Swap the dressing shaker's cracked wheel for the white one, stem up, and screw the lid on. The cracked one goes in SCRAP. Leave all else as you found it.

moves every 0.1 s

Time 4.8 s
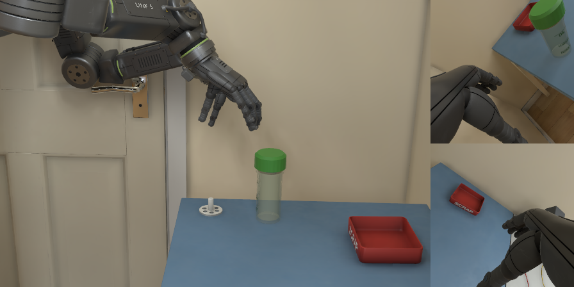C519 R505587539500600500597500474081t513490603i518589604m503590605r489590602l476588586e433528489 L508620632500600500403500526080t513510603i518411604m503411605r489410602l476412586e416591660

R499499500 L499499500
B502497502
B506491506
B513482513
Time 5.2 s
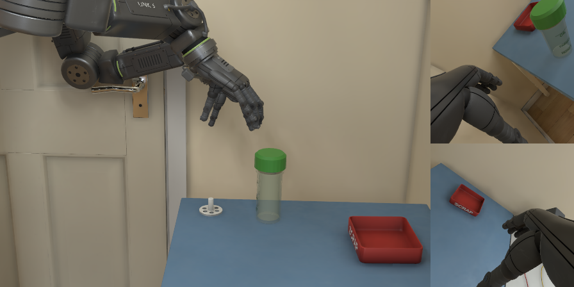C519 R506587539500600500597500475081t513490603i518589604m503590605r489590602l476588586e434528487 L508620632500600499403500525080t513510603i518411604m503411605r489410602l476412586e416591659

B519473519
B525465524
B530458529
R499500498 B534453533
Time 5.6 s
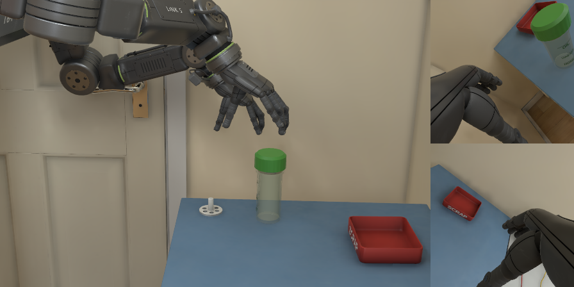C519 R518587530500600500599500483081t513490603i518589604m503590605r489590602l476588586e448528475 L512620623500600500401500517080t513510603i518411604m503411605r489410602l476412586e418591645

B536450536
B538448537
B538447538
B538447537
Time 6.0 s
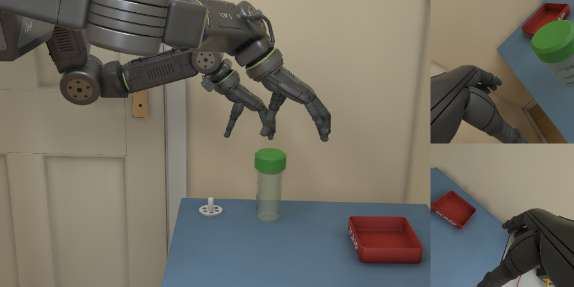C519 R532587522500600500600500493081t513490603i518589604m503590605r489590602l476588586e471528459 L517620614500600500400500507080t513510603i518411604m503411605r489410602l476412586e422591624

B536450535
B533454532
B529460528
B524466524
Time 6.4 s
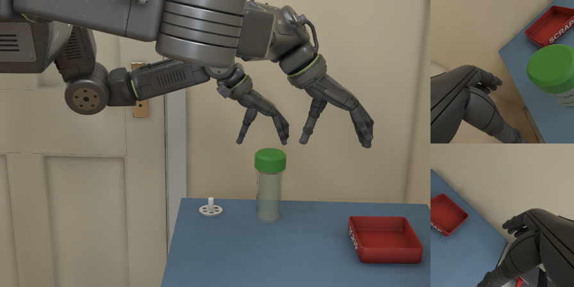C519 R549588514500600500600500504081t513490603i518589604m503590605r489590602l476588586e493528446 L525620603500600500400500496080t513510603i518411604m503411605r489410602l476412586e427591606

B518474519
B512483513
B506492506
hold
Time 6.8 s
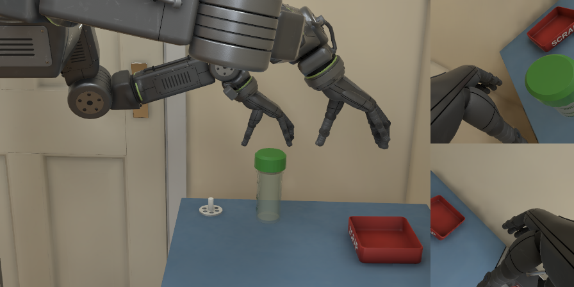C519 R554588513500600500600500507081t513490603i518589604m503590605r489590602l476588586e503528442 L527620601500600500400500493080t513510603i518411604m503411605r489410602l476412586e430591599

hold
hold
hold
hold
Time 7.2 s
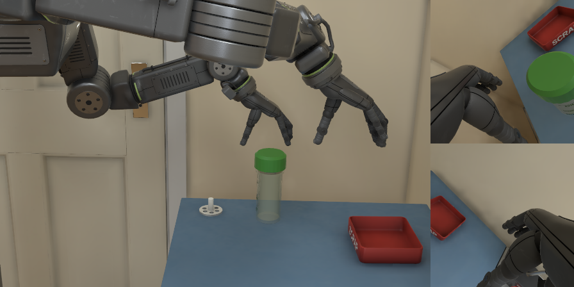C519 R554587514500600500600500507081t513490603i518589604m503590605r489590602l476588586e502528442 L526620602500600500400500493080t513510603i518411604m503411605r489410602l476412586e430591599

hold
hold
hold
hold
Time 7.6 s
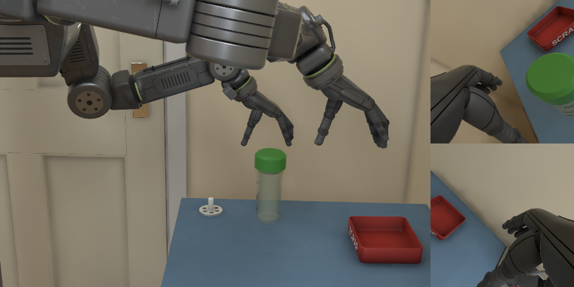C519 R554587513500600500600500507081t513490603i518589604m503590605r489590602l476588586e502528442 L527620602500600500400500493080t513510603i518411604m503411605r489410602l476412586e430591599

hold
hold
Re500503500 Le503505501
R499499499e501505500 L499498499e504509502
Re501507499 Le505512503
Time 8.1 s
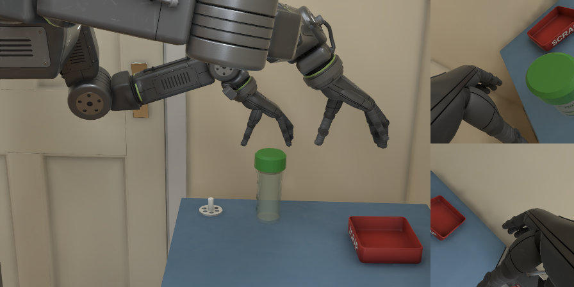C519 R554588513500600500600500507081t513490603i518589604m503590605r489590602l476588586e503529442 L527620602500600500400500493080t513510603i518411604m503411605r489410602l476412586e430592599

Re501508499 Le506514503
R499498500e501509499 Le507516503
Re501510499 Le508518504
Re501511499 Le509520505
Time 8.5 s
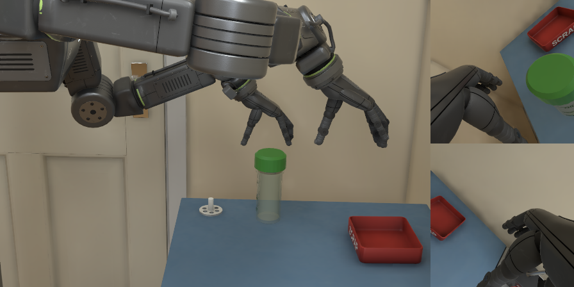C519 R554587513500600500600500507081t513490603i518589604m503590605r489590602l476588586e503532441 L527620602500600500400500493080t513510603i518411604m503411605r489410602l476412586e432597600

Re500512499 Le509521507
Re500513499 L499499500e508517519
Re500514499 L500498500e507509537
Re500514499 Le506501549
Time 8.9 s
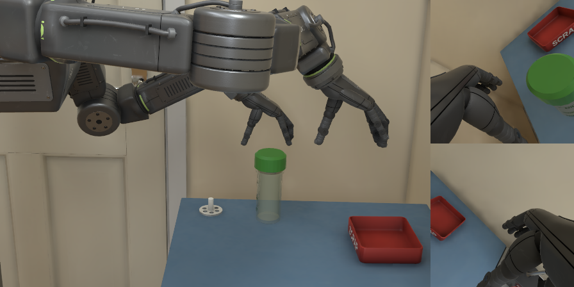C519 R554587513500600500600500507081t513490603i518589604m503590605r489590602l476588586e503536441 L527620602500600500400500493080t513510603i518411604m503411605r489410602l476412586e434603605

Re500515500 Le507495553
Re500514500 Le507492550
Re500514500 Le508491545
Re500514500 L498500499e509492539
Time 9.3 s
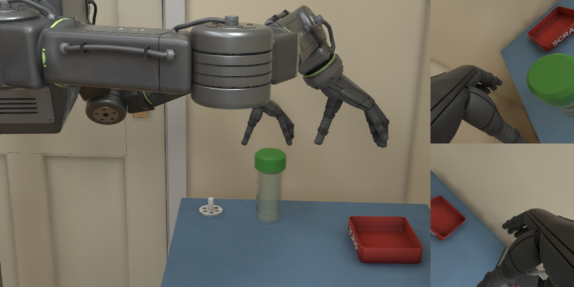C519 R554587514500600500600500507081t513490603i518589604m503590605r489590602l476588586e503540441 L527620602500600500400500493080t513510603i518411604m503411605r489410602l476412586e436601622

Re500515501 Le509493534
Re500515501 Le510495529
Re499515501 Le510497525
Re499515502 Le510499521
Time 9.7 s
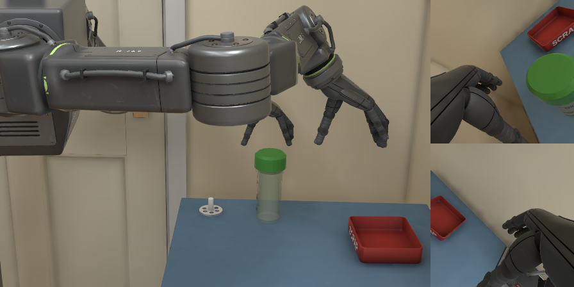C519 R554587514500600500600500507081t513490603i518589604m503590605r489590602l476588586e502545441 L527620602500600500400500493080t513510603i518411604m503411605r489410602l476412586e439599632

R499500499e499514502 Le509499517
Re500511502 Le507499513
Re500508501 Le505498510
Re500505501 L499500499e504499507
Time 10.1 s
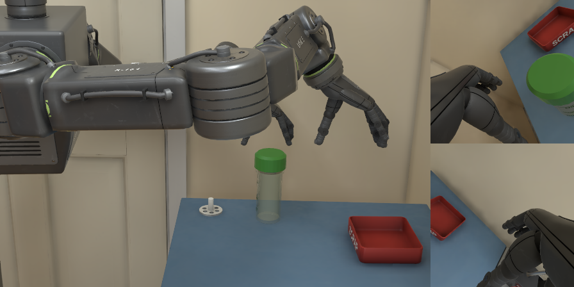C519 R554587514500600500600500507081t513490603i518589604m503590605r489590602l476588586e502548441 L527620602500600500400500493080t513510603i518411604m503411605r489410602l476412586e441598637

L499500500e503500505
Le502501503
hold
hold
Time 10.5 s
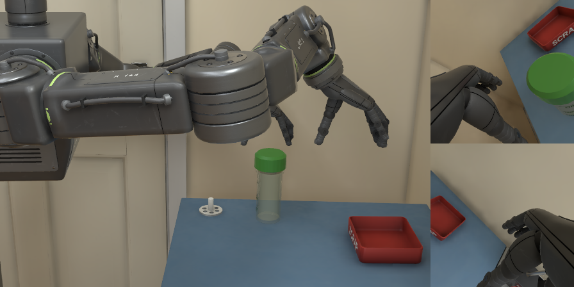C519 R554587514500600500600500507081t513490603i518589604m503590605r489590602l476588586e502549441 L527620602500600500400500493080t513510603i518411604m503411605r489410602l476412586e441598638

hold
R496503502503500500500t500502501i500498501m500498500r500498500l500499501e500500499 L499497499500503500500t500499501i500502501m500502500r500502500l500501501e500495503
R493508507507501500500t500505501i500495501m500495500r500495500l500497502e499500498 L499494499500508500500t500495502i500503501e500489506
R489514514512501500500t500504501m500495500e498500495 L499490499500514500500t500499500i500501500e499480511
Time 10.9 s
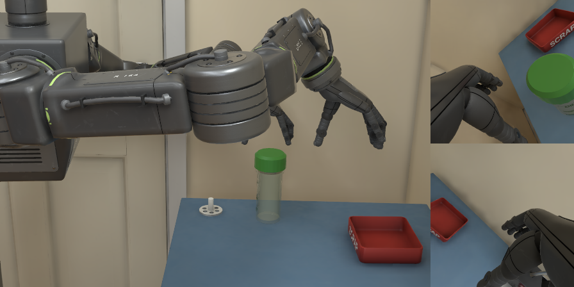C519 R553589515500600504600500506080t513493604i518585605m503586605r490586602l476586587e502549441 L527619602500600500400500498080t513508604i518413605m503412605r490412602l476413586e441597639

R485521520517502499500t500505500i500495500m500495500r500495500l500497502e498501494 L499487499500519500500e499474513
R483525525521502499500t500505501i500498500m500499500l500497502e499509494 L499485498500522500500i500499500e499472513
R481527527523502500500t500516501i500493501m500497500e500519494 L499483497500524499500
R480528528524502500500t500501500i500499500m500498500r500499500e501530495 L499484495500524499500
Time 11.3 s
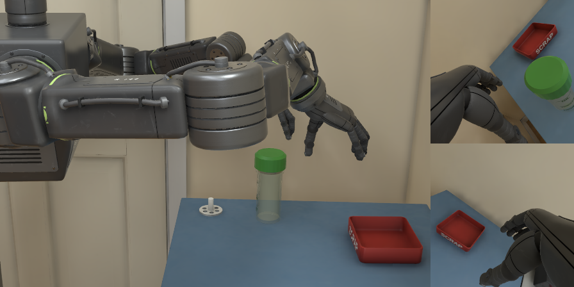C519 R548597524501597526600498504065t513503605i518579606m503583605r490583602l476582589e501551439 L527614601500600500403500522080t513509603i518412605m503412605r489412602l476413586e441588643

R480528528524502500500t500497499i500501500e501539495 L499485492500524500500
R480528528524503500500 L499487489500525500500e508491501
R480529528525503500500 L499489487499525500500e509492500
R480529528525502499500 L499492486499525500500e511494499
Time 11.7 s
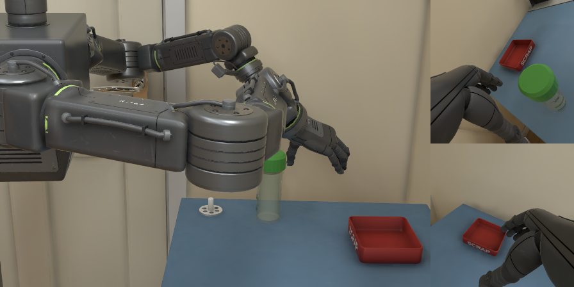C519 R542606534502587550600497500072t513497604i518582606m503582605r490582602l477581589e501563438 L527611598500600500412500548080t513509603i518413605m503412605r489412602l476413586e443585644

R480529529525502499500 L499494485499524500500e513497497
R480529529524502499500 L499497483500524500500e514497497
R480529529524502500500 L499498483500524500500e515497496
R480529529524502500500 L499500483500525500500e516495496
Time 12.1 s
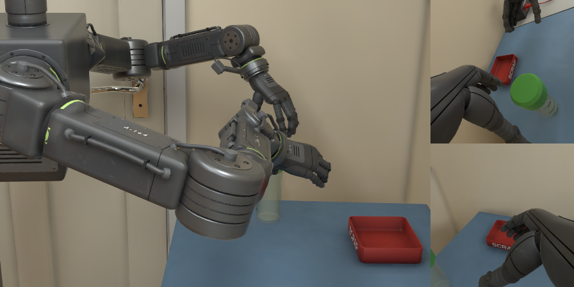C519 R537614545504570571600497497072t513497604i518582606m503582605r490582602l477581589e500579439 L527610593500600500428500570080t513509603i518413605m503412605r489412602l476413586e447584643

R480530529524503500500 L498500483500525500500e517496495
R480530529524503499500 L499501482500525500500e517496495
R481530530524503499500 L499502482500524499500e518496494
R482530530524503499500 L499503483500524500500e519496493
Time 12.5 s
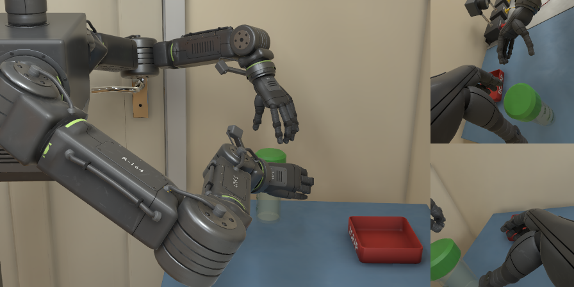C519 R531624555507550587600498493072t513497604i518582606m503582605r490582602l477581589e494598444 L527610588500600500450500587080t513509603i518413605m503412605r489412602l476413586e452582642

R483530531524502499500 L499504484500524500500e519495493
R486529532524502499500e449567533 L499506485500525500500e519496492
R489529532523503499500e439567541 L499508487500524500500e518497492
R494525526519503499500e442555540 L499508491500521500500e515498493
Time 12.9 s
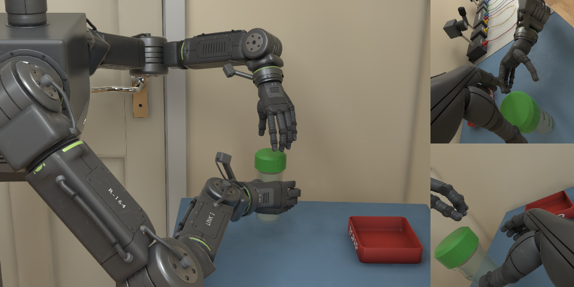C519 R527632566509525596600499491072t513497604i518582606m503582605r490582602l477581589e480619453 L527613584500600500475500597080t513509603i518413605m503412605r489412602l476413586e458581639

R497520519514503500500 L499507495499516500500e512498494
R499513511509502500500 L499504497
hold
hold
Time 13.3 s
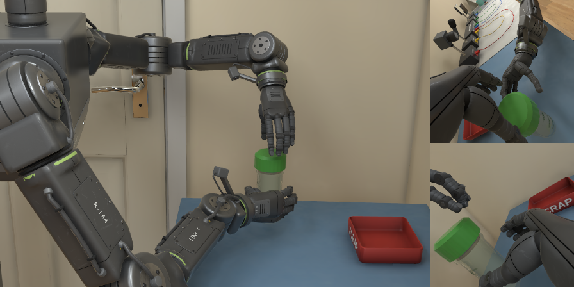C519 R527636570511516598599500489072t513497604i518582606m503582605r490582602l477581589e468628462 L527614583500600499486501599080t513509603i518413605m503412605r489412602l476413586e460580638

hold
L499500499
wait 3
R499498498 L498499499
R498498498 L498499498
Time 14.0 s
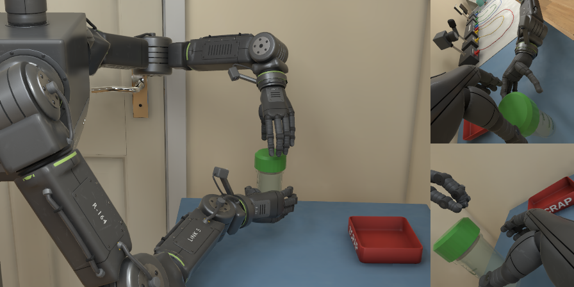C519 R527636570511515598599500489072t513497604i518582606m503582605r490582602l477581589e467629462 L527614583500600499486501599080t513509603i518413605m503412605r489412602l476413586e460580638

hold
hold
hold
R501501514t500504500i500498500m500497500r500497500l500497501 L499498499501512499500e510494496
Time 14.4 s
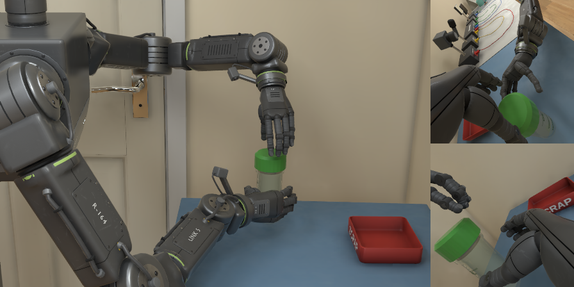C519 R526636570511515598599500489072t513497604i518582606m503582605r490582602l477581589e467629462 L526614583500600499487501599080t513509603i518413605m503412605r489412602l476413586e460580638

R504503529t500506500i500496500m500495500r500495500l500495502 L500498500501524499500e518486493
R505505541t500506500i500496500m500495500r500495500l500495502 L500498500501536500500e529464490
R505506545499499500500t500506500i500496500m500495500r500495500l500495501 L500499500501543500500e535446486
R503505537t500506500i500496500m500495500r500495500l500495500e502494533 L500498501501543500500e535432482
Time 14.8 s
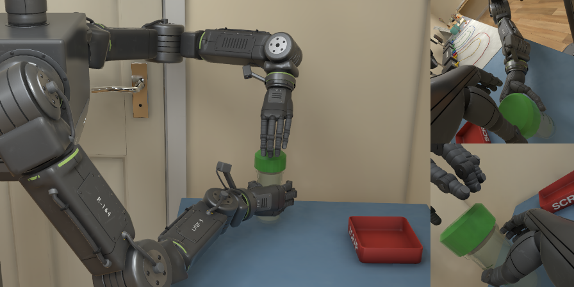C519 R528638583510515598599500489059t513504604i518577606m503575605r490576602l477573592e467629474 L527615582500600500526500597080t513509603i518413605m503412605r489412602l476413586e467572636

R501503527t500506500i500496500m500495500r500495500e503494529 L500498502500540500500e534430475
R500502514t500499500i500496500m500495500r500495500l500497500e502496517 L500506504501533500500e530443472
Rt500498500i500496500m500495500r500495500l500495500e501497510 L500516504501528500500e527461471
Rt500497500i500496500m500495500r500495500 L500521504501522500500e524479473
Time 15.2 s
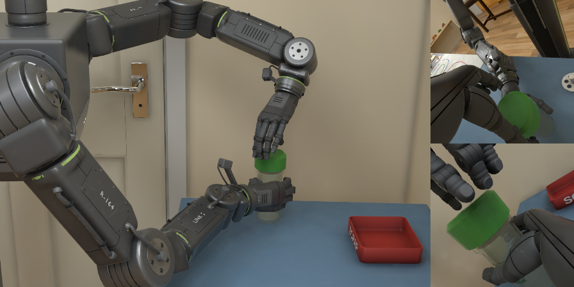C519 R529638588510516598599500490052t513506604i518572606m504569605r490570602l477568592e468627481 L527617583500600500559500580080t513509603i518413605m503412605r489412602l476413586e477553628

Ri500496500m500495500r500495500l500501500 L500521503501518500500e519489477
Ri500496500m500495500r500495500 L500514501e512495485
R499499499i500496500m500495500r500495500 L499508500501506499500
Ri500495500m500495500r500495500
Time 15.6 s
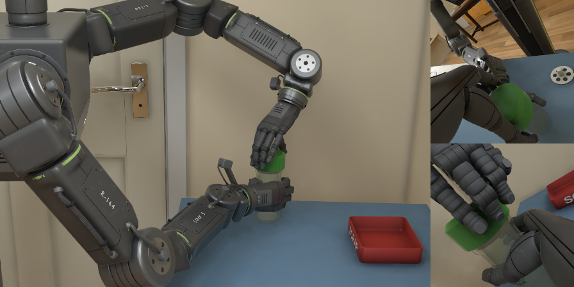C519 R529638588510516598599500490047t513505604i517567606m504563605r490563602l477569592e468627481 L527622584500600501569499572080t513509603i518413605m503412605r489412602l476413586e482550623

Ri500495500m500495500r500495500l500501500
Ri500494500m500495500r500495500
Ri500494500m500495500r499500500
Ri500494500m500495500r500501500
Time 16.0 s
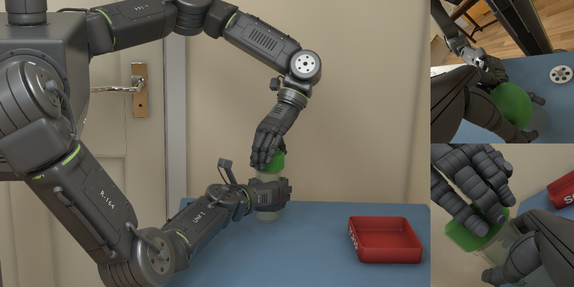C519 R529638588510516598599500490042t513504604i517560606m504557605r489561602l477570592e468627481 L527622584501600501569499572080t513509603i518413605m503412605r489412602l476413586e482550622

Ri500494500m500495500
Ri500494500m500495500
Rt500508500i500497499m500499499r500499500l500501500
Rt501523498i500492497m500497498r500497499l501500500
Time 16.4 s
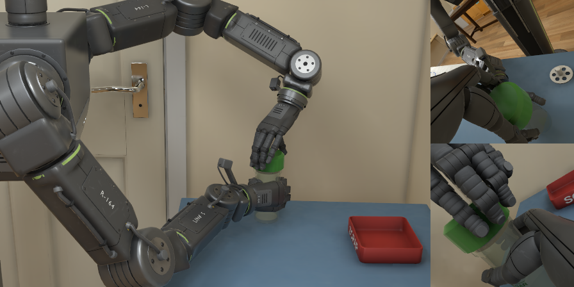C519 R529638588510516598599500490037t513505604i518556605m504554605r490561602l477571592e468627481 L527622584500600501569499572080t513509603i518413605m503412605r489412602l476413586e482550622

Rt502535494i500486495m500494497r500496499l500499500
Rt503535492i499483494m500490496r500495499
Rt502529493i499482494m500489495r500494499
Ri499481493l500499500 Lt500498501i500502501m500502500r500502500
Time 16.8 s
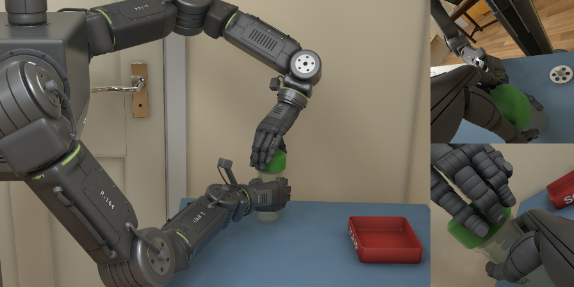C519 R529638588510516598599500490028t513515603i517556605m503554605r489560602l477570592e468627481 L527622584500600501569499572080t513509603i518413605m503412605r489412602l476413586e482550622

R499501499r501493498e502500501 L498499499499498500500t500492501i500508500m500508500r500508500l500505502
R499502499e503499501 L497498499499496501500t500489501i500512500m500512500r500512500l501508504
R500504499e503498501 L497498499499495501500t500489500i500510500m500512500r500512500
R500505499e503498501 Lt500491500i500509500m500511500r500510500l500506503
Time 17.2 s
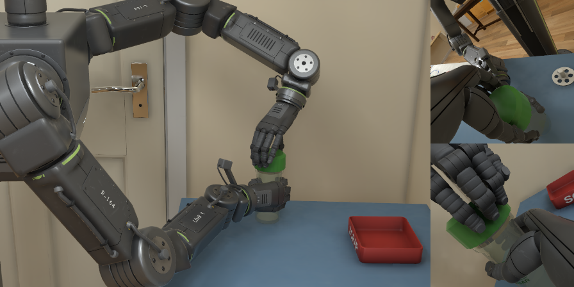C519 R529639588510516598599500490027t514514603i518555604m503554605r490560602l477569592e469627481 L526622584500600500566500575062t512499605i518424605m503423605r490425602l477420590e481550623

R500505499e502499501 L499499499500497500500t500498500i500502500m500501500r500505500l500507502
Rt500526495i499483495l500499500e501500501 L500499499500497500500t501483500i500508500m500503499
L500499500500493500500t503468497i499514499m500506499
L500499500500488500500t504463495i499517499m500509499r500505500
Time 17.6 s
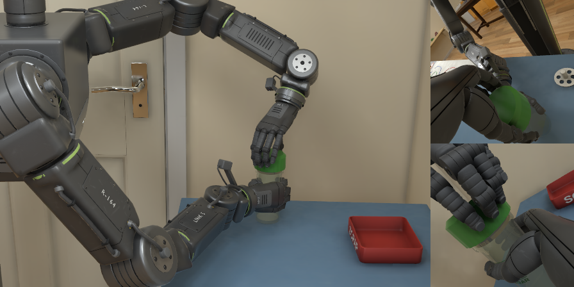C519 R529639588510516598599499490028t515514603i518555604m503553605r490559602l477568592e469626481 L526622584500600500563500578060t511497605i518425605m503423605r490427602l477427592e481550624

L499499499500477500500t505464494i499519498m500512499e484504517
Rt498526494l500499500 L499499498500464500500i499520498l500502500e476512526
R499504499 L498499498500449500500t507465494e462515536
L499499498500438500500
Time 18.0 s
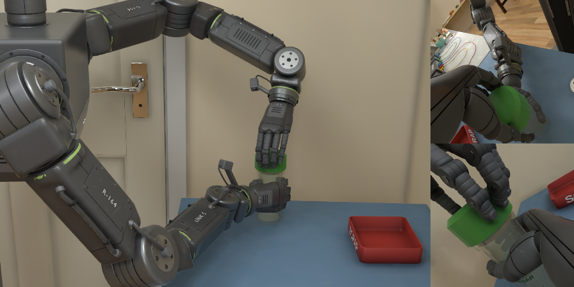C519 R529639589509516598600499491024t513517603i518555604m503552604r490559602l477568592e470626481 L526622583500600501528499596059t509496605i519426605m504423605r489427602l477429592e474553631

L499499499500431500500
L500499499500428500500t509465494e457499528
L500499498499431499500
L499500498499436499500t502467494i498522498m500514499e473493514
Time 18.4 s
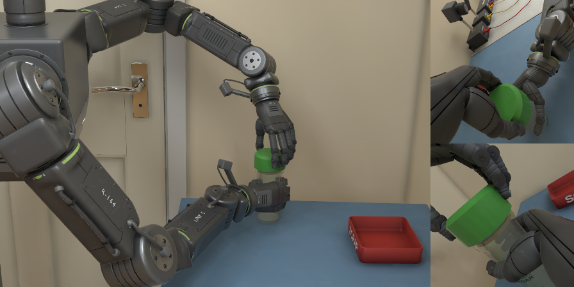C519 R529639589510516598600499490025t513516603i518555604m503552604r490559602l477568592e469626481 L527622583499600502453498588059t518495605i518423605m503423605r489428602l477429592e461553640

L499500497498441499500e482499509
L499500497498443499500t498468494i499524498r501506499e489510506
L500500497499443499500
L501499498500438499500t497467494m502514498
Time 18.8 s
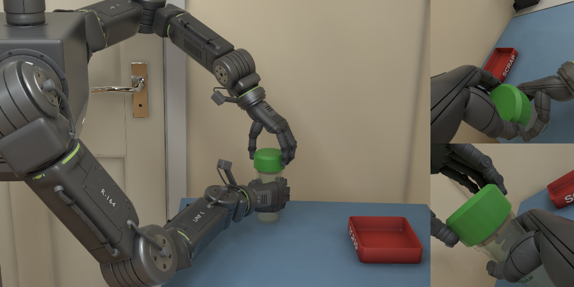C519 R528639589510516598599499490025t513516603i518555604m503551604r490558602l477568592e469626481 L526622582498600500410498544059t516495605i517423605m502423605r489428602l477429592e456554643

L503499499500433499500
L503499499500429498500
Rt501524494m501493497l500499500 L503499500501427498500e547493470
L502499499501427499500e556471455
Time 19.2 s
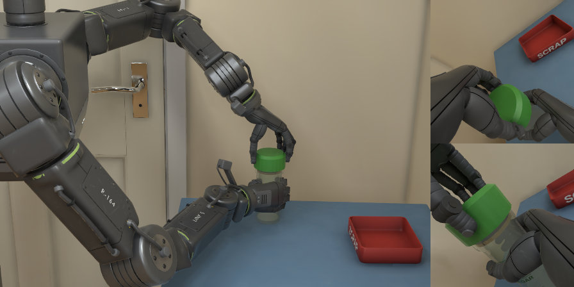C519 R529639589510516598599499490025t513516603i518555604m503551604r490558602l477567592e469626481 L527622582498600499402498479059t515495605i518424605m503423605r489428602l477429592e465555638

L502499500502427499500t497466494i499522498m501513499r501506500e560446437
L502498502503432499500e552439431
L501498503503439499500e541446431
L500498503503456499500e525463450
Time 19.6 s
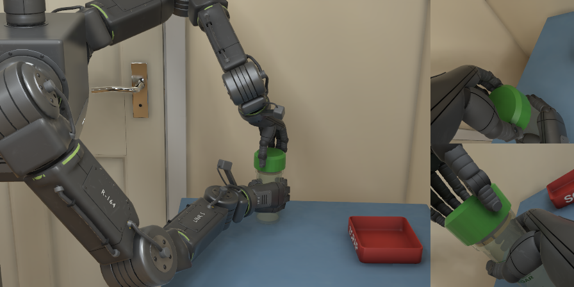C519 R529639588510516598599499490024t514516603i518555604m504551604r490558601l477567592e469626481 L528622582499600498443498418059t513496605i518425605m504423605r490428602l477429592e481539619

L500498503502474500500
hold
hold
hold
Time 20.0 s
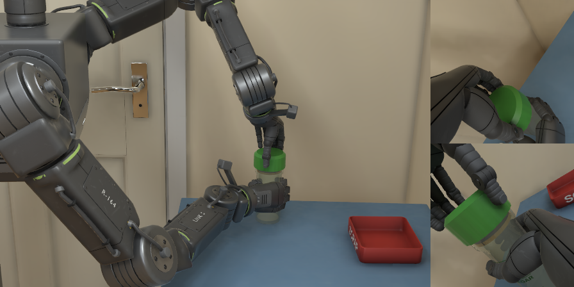C519 R529639589510516598599499490025t514516603i518554604m504551604r490558601l477567592e469626481 L528622582499600499463499407059t513497605i518426605m504424605r490429602l477429592e485534612

hold
L499500499500500500500
hold
Rt499524495m500494498l501499500 L499499500
hold
Lt500466495i498519499m500511499
L500499500501503500500t500483499i499509500m500505500r500502500
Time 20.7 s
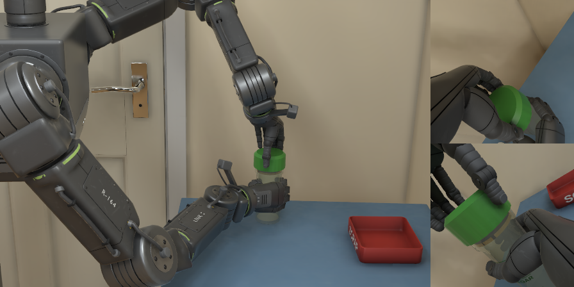C519 R529639589510516598599499490025t513515603i518554604m504551604r490558601l478567592e469626481 L528622582499600499464499407059t513497605i518426605m504424605r490429602l477429592e485534612

L500499500501506500500t500501500i501500500m501500500r500499500e499495498
L499499500501516500500i500499500m500499500l500499500
L499499500501530499500t499501500i500498500m500498500r500498500l500498500e488491511
L498499499500546500500t499501500i500498500m500497500r500497500l500498500e479498527
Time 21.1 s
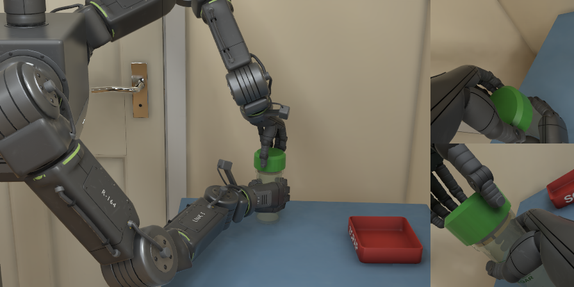C519 R529639588510516598599500490025t513515603i518554604m504551604r490558601l478567592e469626481 L528621582500600500445500416064t514500605i518424605m504423605r490427602l477427592e483533613

L497500498500560500500t499502500i500497500m500496500r500496500l500496500e467516549
L497500498499569500500t499507500i500493501m500492500r500487500l500489496e454535565
L497500498499573499500t499508499i499491500m500492500r500490500l500488495e444550570
L497499500500574498500t500505499i499493499r500492500e442553560
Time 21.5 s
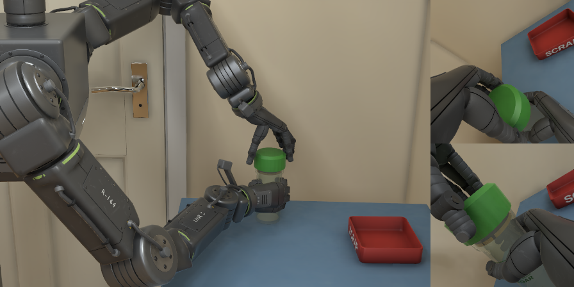C519 R529639588510516598599500490025t513515603i518554604m504551604r490558601l478567592e469626481 L527622581497600499406497465078t513507604i518416606m504415605r489417602l477418589e471540630

L497499502500573498500r500496500e446548547
L498498503500570497500e459534530
L499498503499565497500
L500498502498561497500e487515508
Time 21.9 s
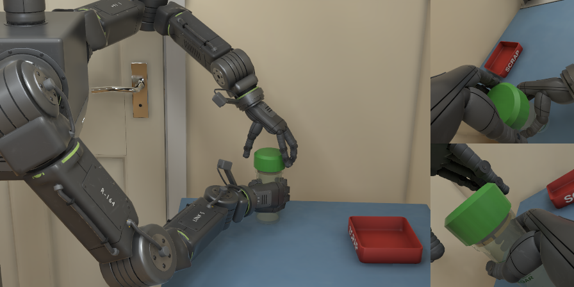C519 R529639588510516598599500490025t513515603i518554604m504551604r490558601l478567592e469626481 L526622582497600502413496549080t513508604i517413605m504413605r489413602l477414587e457552642

L501498502498560497500e497520503
L501497502497562498500
L500497501497566499500
L499497500497570499500i501500500
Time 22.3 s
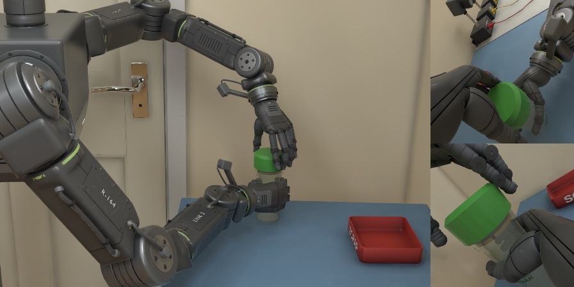C519 R529639589510516598599499490025t513515603i518554604m504551604r490558601l478567592e469627481 L526622583498600503463497593080t513508604i517413605m504413605r489413602l477414587e458558642

L499498499496574499500e540511476
L500498500497575500500e546505468
L501498499497571500500e548492462
L501499498498564500500e549469454
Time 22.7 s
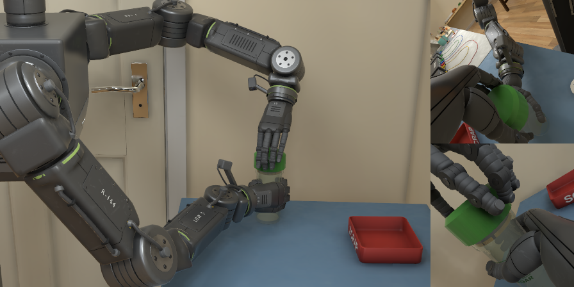C519 R529639589510516598599500490025t513515603i518554604m504551604r490558601l478567592e469626481 L526622583500600500541500591080t513508604i518414605m504413605r489413602l477414587e472560633

L501498499499548500500e539460457
L501497502500529500500
L501497503
hold
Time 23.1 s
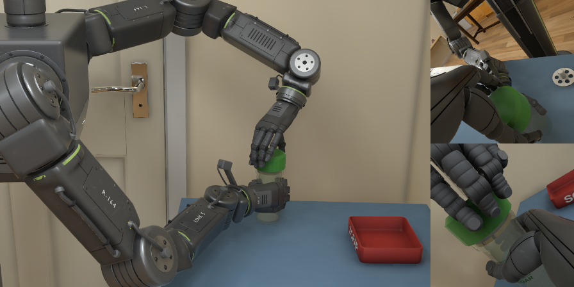C519 R529639588510516598599499490025t513515603i518554604m504551604r490558601l478567592e469627481 L526621584499600499569501572080t513508604i518414605m504413605r489413602l477414587e481550623

hold
hold
L500500499t500499501m499500500l500499499
L500501497501497499500t500491501i499504500m499506500r500505500l500502501
L501501496501495499500t500486501i499510500m500512500r500511500l500507504
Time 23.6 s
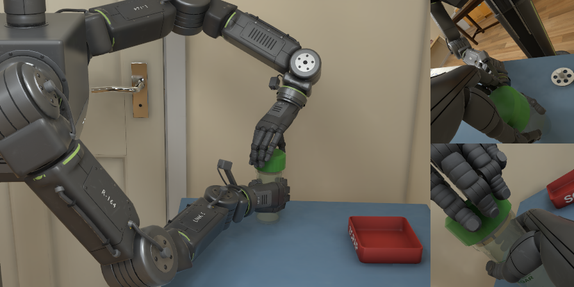C519 R529639588510516598599499490025t513515603i518554604m504551604r490558601l478567592e469627481 L526621584499600499569501572080t513508604i518415605m503413605r489413602l477414586e482550623

L501501496501494499500m500512500r500511500
L500501498501492499500t499500500i500498499m500499500r500502500l500503502
L500500498500480500500t500490501i500498501m500498500
L499500498500466500500t501475500i500506502m500502500e477512526
